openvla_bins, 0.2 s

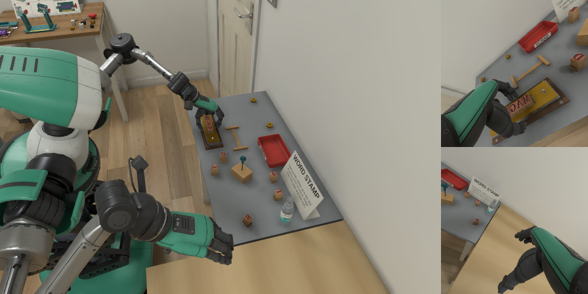R -47 200 556, 1 69 72, 99 -8 6, 96, tips 15 -12 123, 21 106 124, 4 106 125, -13 107 122, -28 104 102. L -46 -90 1106, -3 70 71, -97 15 -18, 55, tips 15 -12 124, 24 -82 125, 7 -82 125, -10 -40 62, -22 -41 55. Camera 765, -1 -69 -72

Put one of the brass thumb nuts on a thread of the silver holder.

128 128 128 128 128 128 255 128 128 128 128 128 128 128 128 128 128 128 128 128 128 128 128 119 119 128 128 128 149 128 128 128 128 128 128 128 128 128 128 128 129 129 129 129
